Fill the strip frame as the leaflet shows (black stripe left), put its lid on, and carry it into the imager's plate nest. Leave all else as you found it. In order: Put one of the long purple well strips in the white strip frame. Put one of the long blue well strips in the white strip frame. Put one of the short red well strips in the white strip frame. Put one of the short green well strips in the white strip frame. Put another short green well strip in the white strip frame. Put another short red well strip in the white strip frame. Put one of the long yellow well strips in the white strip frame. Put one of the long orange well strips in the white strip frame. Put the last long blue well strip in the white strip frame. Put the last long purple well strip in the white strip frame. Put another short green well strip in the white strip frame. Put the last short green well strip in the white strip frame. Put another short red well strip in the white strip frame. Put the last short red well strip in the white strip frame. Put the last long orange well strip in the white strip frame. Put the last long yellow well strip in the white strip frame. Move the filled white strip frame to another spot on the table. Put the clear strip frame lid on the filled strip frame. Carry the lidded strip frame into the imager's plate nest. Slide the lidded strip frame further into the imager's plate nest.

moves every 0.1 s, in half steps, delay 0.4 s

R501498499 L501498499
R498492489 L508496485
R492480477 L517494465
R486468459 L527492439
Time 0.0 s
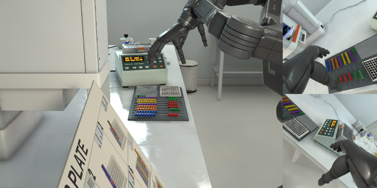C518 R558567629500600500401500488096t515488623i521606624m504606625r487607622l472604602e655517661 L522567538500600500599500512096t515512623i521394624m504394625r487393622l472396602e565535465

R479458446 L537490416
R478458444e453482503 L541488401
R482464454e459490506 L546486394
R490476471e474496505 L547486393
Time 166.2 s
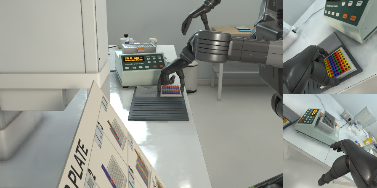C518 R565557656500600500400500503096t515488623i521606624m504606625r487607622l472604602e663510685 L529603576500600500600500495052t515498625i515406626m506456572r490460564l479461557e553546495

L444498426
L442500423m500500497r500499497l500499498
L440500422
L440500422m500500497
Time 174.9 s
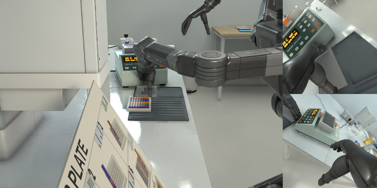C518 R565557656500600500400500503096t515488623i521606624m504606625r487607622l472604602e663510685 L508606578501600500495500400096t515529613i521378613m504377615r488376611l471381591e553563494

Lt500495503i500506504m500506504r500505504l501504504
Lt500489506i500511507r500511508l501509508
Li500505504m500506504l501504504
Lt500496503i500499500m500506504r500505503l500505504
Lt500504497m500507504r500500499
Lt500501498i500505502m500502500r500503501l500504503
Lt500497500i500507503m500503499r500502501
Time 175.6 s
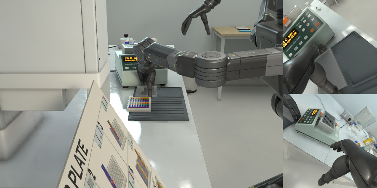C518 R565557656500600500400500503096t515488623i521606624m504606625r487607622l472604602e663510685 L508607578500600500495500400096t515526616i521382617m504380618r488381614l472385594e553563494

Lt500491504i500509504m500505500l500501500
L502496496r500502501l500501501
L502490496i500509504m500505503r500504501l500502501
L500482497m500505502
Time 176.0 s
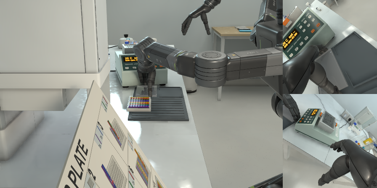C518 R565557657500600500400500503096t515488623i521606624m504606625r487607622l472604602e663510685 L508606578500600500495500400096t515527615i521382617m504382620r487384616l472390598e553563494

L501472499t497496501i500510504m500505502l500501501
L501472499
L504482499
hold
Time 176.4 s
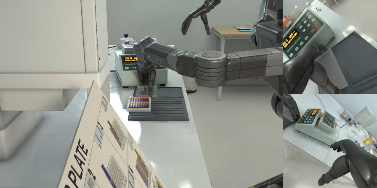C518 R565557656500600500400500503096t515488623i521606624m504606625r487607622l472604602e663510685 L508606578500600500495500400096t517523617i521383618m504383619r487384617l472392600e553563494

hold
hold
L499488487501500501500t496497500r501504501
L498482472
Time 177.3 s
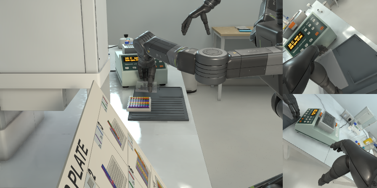C518 R565557657500600500400500503096t515488623i521606624m504606625r487607622l472604602e663510685 L508600576500600500495500400096t516523617i521384618m504383620r488384616l472393600e553560493

L485498391503500503500e530508439
L487498402503500503500e528506449
L491500418503500503500e522506460
L493502440t498498500i500510504m501506501
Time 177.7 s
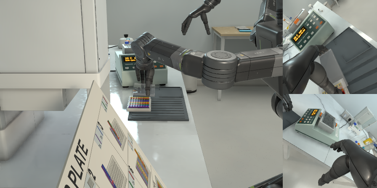C518 R565557656500600500400500503096t515488623i521606624m504606625r487607622l472604602e663510685 L505599559497600502495502400096t515523617i521383618m504383620r488384616l472393600e557561480

L494504462501500501500
L499502482
hold
hold
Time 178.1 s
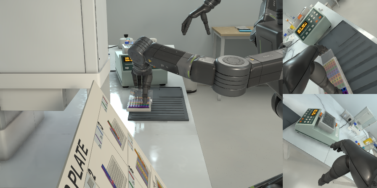C518 R565557656500600500400500503096t515488623i521606624m504606625r487607622l472604602e663510685 L503599540496600505495504400096t515523617i521383618m504383620r488384616l472393600e562562470

hold
L500504500
L500512500
L500514500
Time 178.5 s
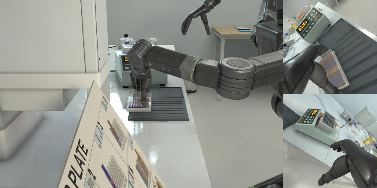C518 R565557656500600500400500503096t515488623i521606624m504606625r487607622l472604602e663510685 L502600535495600505495505400096t516523616i521384618m505384619r488384616l472393600e564563468

hold
L497500503
L496500507
L497500506497500497500
L499502501495500494500
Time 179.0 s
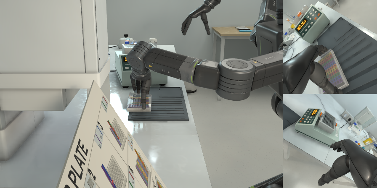C518 R565557656500600500400500503096t515488623i521606624m504606625r487607622l472604602e663510685 L502602535495600505495505400096t516523616i521384618m505384619r488384616l472393600e564564468

L501504499495500491500
L504504496496500493500
hold
L503502497
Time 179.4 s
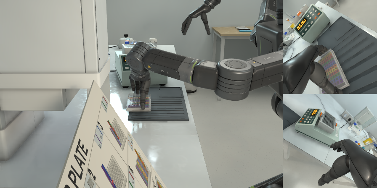C518 R565557656500600500400500503096t515488623i521606624m504606625r487607622l472604602e663510685 L501603536496600505495504400096t516523616i521384618m505384619r488384616l472393600e563564469

hold
hold
Lt499499501i500505502m500503501r500502501
Lt500499500i500500501m500500501r500499500
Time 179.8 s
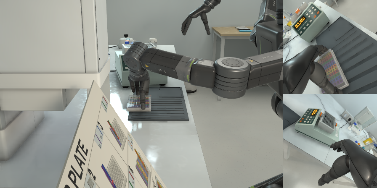C518 R565557656500600500400500503096t515488623i521606624m504606625r487607622l472604602e663510685 L501603536500600502495502400096t516523616i521384618m505384619r488384616l472393600e562563471

Lt498501499i500499499m500499499r500499499l500499499
Lt501502498i500499499m500499498r500498499l500498498
Lt497503498i500499498m500498497r500498498l500497497
Lt499503498i500498498m500497498r500497498l499494496
Lt499506497i500494495m500495497r500495496l499490492
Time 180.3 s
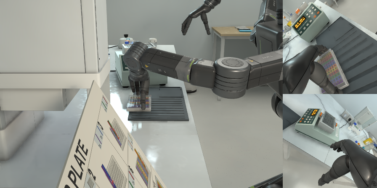C518 R565557656500600500400500503096t515488623i521606624m504606625r487607622l472604602e663510685 L501603536500600502495502400096t516524617i521382618m504383619r488384616l472393600e562563471

Lt501505497i500496496r500495496l499487489
Lt501503498i500497498
Ll499494494
L501494499
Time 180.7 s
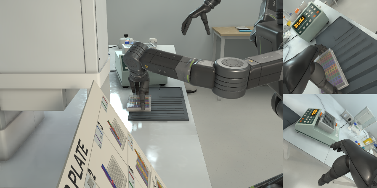C518 R565557656500600500400500503096t515488623i521606624m504606625r487607622l472604602e663510685 L501604536500600502495502400096t514526614i521380616m504381617r488381614l473392600e562564471

L501484499i500501500
L501472499
L501462499
L501466499
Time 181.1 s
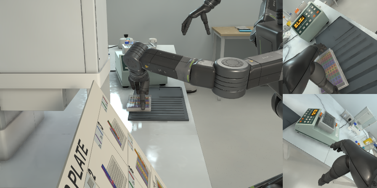C518 R565557656500600500400500503096t515488623i521606624m504606625r487607622l472604602e663510685 L501604536500600502495502400096t515530612i521376612m504377614r488376610l471380590e562564471

L501478499
hold
hold
hold
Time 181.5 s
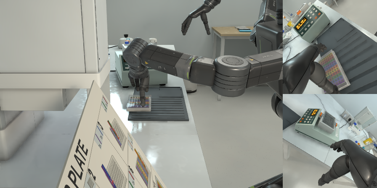C518 R565557656500600500400500503096t515488623i521606624m504606625r487607622l472604602e663510685 L501600536500600502495502400096t516530612i521377612m504377614r488376610l471381591e561562472

L503518500
L503534500e501510499
L501542501
L500532503500500500500
L503522506
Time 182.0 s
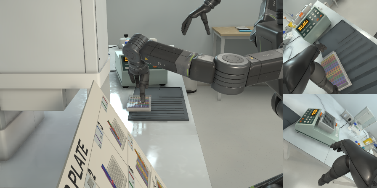C518 R565557656500600500400500503096t515488623i521606624m504606625r487607622l472604602e663510685 L501597536500600502495502400096t516530612i521377612m504377614r488376610l471381590e561561472

L503506506
L503498506t499500500
L501498504
Lt499499501l500499499
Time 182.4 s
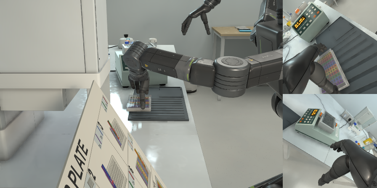C518 R565557656500600500400500503096t515488623i521606624m504606625r487607622l472604602e663510685 L501604536500600502495502400096t516530612i521377612m504377614r488376610l471381590e561563472

L501498501
hold
hold
hold
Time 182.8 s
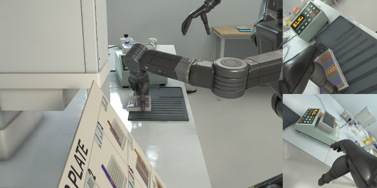C518 R565557656500600500400500503096t515488623i521606624m504606625r487607622l472604602e663510685 L501605537501600501495501400096t515531612i521377612m504377614r488376610l471381590e561564472

hold
hold
hold
Ri499500500m500493500r500499500
Ri497500500m500467494r500480501l501492504
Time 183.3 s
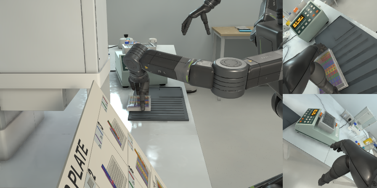C518 R565557656500600500400500503096t515488623i521606624m504606625r487607622l472604602e663510685 L501605538501600501495502400096t515530612i521377612m504377614r488376610l471380589e561564472

Ri495500500m501444473r501448487l503463506
Ri495500500m502448457r502437457l507439486
Rm502471460r502457447l506445457
Rm501491477r502485460l504473453
Rm501498491r501498486l501496471
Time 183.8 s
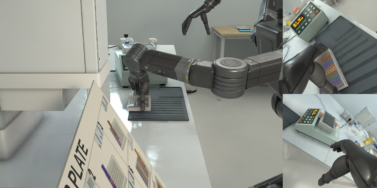C518 R565557656500600500400500503096t515488623i520606624m504595625r487602622l472603603e663510685 L501605538501600502495502400096t515530613i521377612m504377614r488376610l471380589e561564473

Rm500500495r500500498l500501493
Rm500500496r500500497l501500497
Rl500500498
Rr500500498
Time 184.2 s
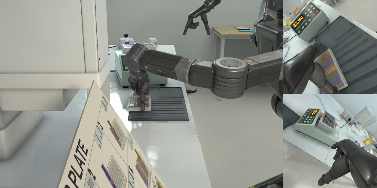C518 R565557656500600500400500503071t515488623i515605624m506544580r490540572l479538569e663510685 L501605538501600502495502400096t515530613i521377612m504377614r488376610l471380589e561564473

Rr500500499
R511496498 L503490497
R526492495 L502478496
R543488493 L510458488500496500500
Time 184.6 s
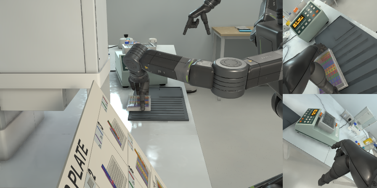C518 R565557656500600500400500503072t515488623i515605624m506543574r490540567l479539560e663510685 L501605538501600502495502400096t515530613i521377612m504377614r488376610l471380589e561564473

R557484490 L520444478500490500500
R555486492 L539432463500482500500
R545488493 L554422455500478500500e547464431
R526494495 L567418454500476500500e556462425
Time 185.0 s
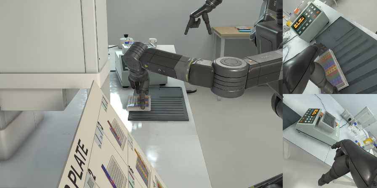C518 R568557656500600500400500503071t515488623i515605624m506543574r490540566l479539560e664511685 L501603537501600502495502400096t515530613i521377612m504377614r488376610l471380589e561563472

R511496498 L572418457500476500500e560464430
L575420460500476500500e560470438
R500498500 L576416461500476500500e563470444
L578418463501476499500e564468451
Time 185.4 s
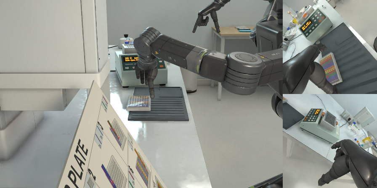C518 R577555655500600500400500503071t515488623i515605624m506543574r490540566l479539560e673516684 L509590530500600501507501400096t515530613i521377612m504377614r488376610l471380589e567558463

L576418461500476497500e559474458
L576418461500476497500e556476464
L573422461499476499500e556478466
L573418461500476500500
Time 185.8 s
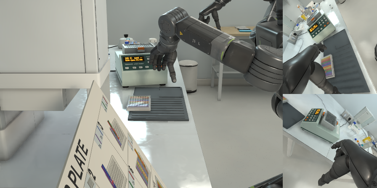C518 R578555655500600500400500503071t515488623i515605624m506543574r490540566l479539560e674517684 L523574523499600501523501403096t515530613i521377612m504377614r488376610l471380589e579552451

L575418463500476500500
L575420463501476499500
L575418463500476497500
L570422464500478497500
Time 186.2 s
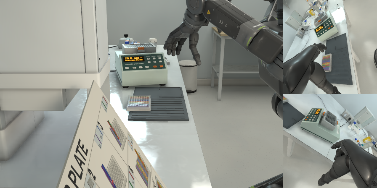C518 R578555655500600500400500503071t515488623i515605624m506543574r490540566l479539560e674517684 L538558515499600501539501408096t515530613i521377612m504377614r488376610l471380589e591547443

L566426465499476499500
L556438472499476499500
L545450477500476500500
L526470487500484500500
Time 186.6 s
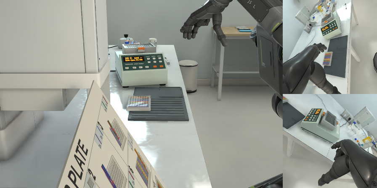C518 R578555655500600500400500503071t515488623i515605624m506543574r490540566l479539560e674516684 L553543508499600502553502415096t515530613i521377612m504377614r488376610l471380589e600543438

L509488495499492499500
hold
hold
hold
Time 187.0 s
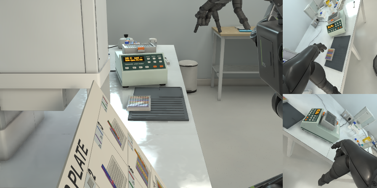C518 R578555655500600500400500503071t515488623i515605624m506543574r490540566l479539560e674516684 L564532503498600502566502425096t515530613i521377612m504377614r488376610l471380589e605540437

L500498500
hold
hold
hold
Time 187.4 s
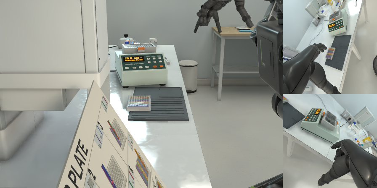C518 R578555655500600500400500503071t515488623i515605624m506543574r490540566l479539560e674517684 L564531502499600501567501426096t515530613i521377612m504377614r488376610l471380589e605539437

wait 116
B502505500
B505512500
B508520500
R493498493 B511528500
B515537500
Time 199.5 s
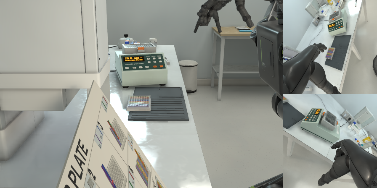C518 R578555655500600500400500503071t515488623i515605624m506543574r490540566l479539560e674517684 L564531502499600501567501426096t515530613i521377612m504377614r488376610l471380589e605539437

B518543500
B520549499
B522554499
B524558500
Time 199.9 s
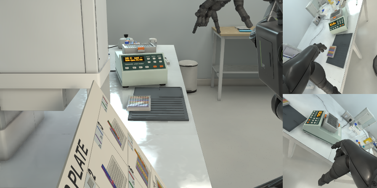C518 R575555648500600500400500503071t515488623i515605624m506543574r490540566l479539560e671516676 L561531496499600500567501426096t515530613i521377612m504377614r488376610l471380589e602540430

B526562500
B527566500
B527567499
B527567500
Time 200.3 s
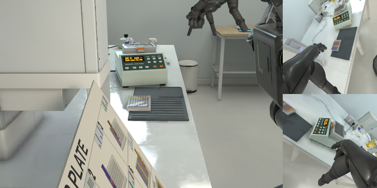C518 R566555628500600500400500504071t515488623i515605624m506543574r490540566l479539560e662516656 L552531475499600501567501426096t515530613i521377612m504377614r488376610l471380589e593539410

R500498500 B527567500
B526565500
B526564499
B525560499
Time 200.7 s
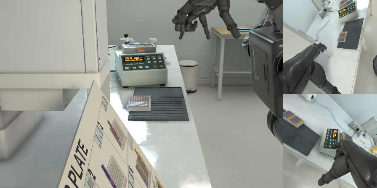C518 R554555601500600500400500504071t515488623i515605624m506543574r490540566l479539560e650517630 L540531449499600501567501426096t515530613i521377612m504377614r488376610l471380589e580539384

B523554500
B520550500
B518544500
B515537499
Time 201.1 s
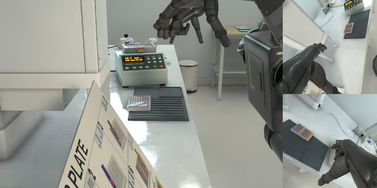C518 R542554573500600500400500504071t515488623i515605624m506543574r490540566l479539560e638516602 L528531421499600501567501426096t515530613i521377612m504377614r488376610l471380589e568539356

B512530500
B509521500
B506513500
hold
